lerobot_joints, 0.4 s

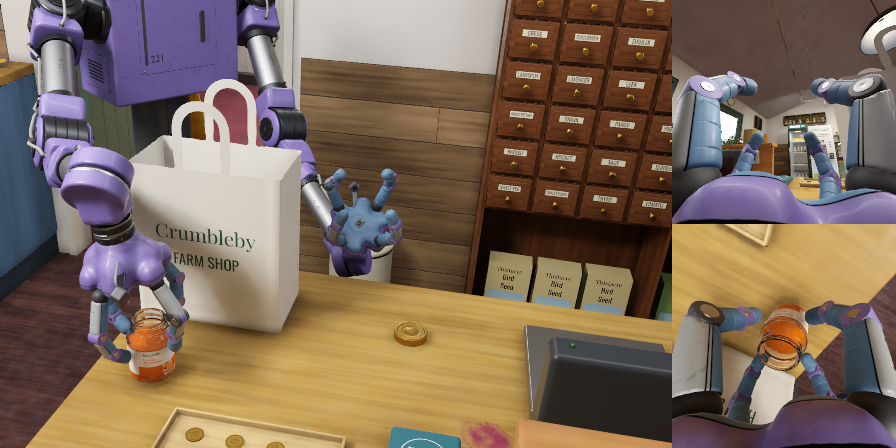R joints 54 22 51 72 -131 -159, 734 -459 74, 7 17 -98, -96 -26 -11, 88, tips 0 -55 178, 53 0 178, 0 53 178, -53 0 178. L joints 36 -12 29 -56 98 129, 743 8 186, 45 -36 81, -89 -21 40, 106, tips 0 63 179, 63 0 179, 0 -63 179, -63 0 179. Camera 1597 -889 732, -65 62 -44, 68 73 4
{"right_j1.pos": 53.6, "right_j2.pos": 22.1, "right_j3.pos": 50.6, "right_j4.pos": 71.8, "right_j5.pos": -130.9, "right_j6.pos": -159.4, "right_grip.pos": 45, "right_thumb_x.pos": 0.0, "right_thumb_y.pos": -54.8, "right_thumb_z.pos": 178.3, "right_index_x.pos": 52.7, "right_index_y.pos": 0.0, "right_index_z.pos": 177.8, "right_middle_x.pos": 0.0, "right_middle_y.pos": 52.7, "right_middle_z.pos": 177.8, "right_ring_x.pos": -52.6, "right_ring_y.pos": 0.0, "right_ring_z.pos": 177.8, "left_j1.pos": 35.7, "left_j2.pos": -12.0, "left_j3.pos": 29.4, "left_j4.pos": -56.4, "left_j5.pos": 98.5, "left_j6.pos": 128.9, "left_grip.pos": 54, "left_thumb_x.pos": 0.0, "left_thumb_y.pos": 62.8, "left_thumb_z.pos": 179.0, "left_index_x.pos": 62.7, "left_index_y.pos": 0.0, "left_index_z.pos": 178.6, "left_middle_x.pos": 0.0, "left_middle_y.pos": -62.6, "left_middle_z.pos": 178.6, "left_ring_x.pos": -62.6, "left_ring_y.pos": 0.0, "left_ring_z.pos": 178.6}

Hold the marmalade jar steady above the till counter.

{"right_j1.pos": 52.8, "right_j2.pos": 22.0, "right_j3.pos": 51.0, "right_j4.pos": 70.8, "right_j5.pos": -129.3, "right_j6.pos": -160.4, "right_grip.pos": 49, "right_thumb_x.pos": 0.0, "right_thumb_y.pos": -55.7, "right_thumb_z.pos": 178.8, "right_index_x.pos": 55.6, "right_index_y.pos": 0.0, "right_index_z.pos": 179.0, "right_middle_x.pos": 0.0, "right_middle_y.pos": 55.6, "right_middle_z.pos": 179.0, "right_ring_x.pos": -55.6, "right_ring_y.pos": 0.0, "right_ring_z.pos": 179.0, "left_j1.pos": 35.7, "left_j2.pos": -12.0, "left_j3.pos": 29.3, "left_j4.pos": -56.4, "left_j5.pos": 98.5, "left_j6.pos": 128.9, "left_grip.pos": 54, "left_thumb_x.pos": 0.0, "left_thumb_y.pos": 63.3, "left_thumb_z.pos": 178.2, "left_index_x.pos": 63.0, "left_index_y.pos": 0.0, "left_index_z.pos": 178.7, "left_middle_x.pos": 0.0, "left_middle_y.pos": -62.9, "left_middle_z.pos": 178.7, "left_ring_x.pos": -63.0, "left_ring_y.pos": 0.0, "left_ring_z.pos": 178.7}
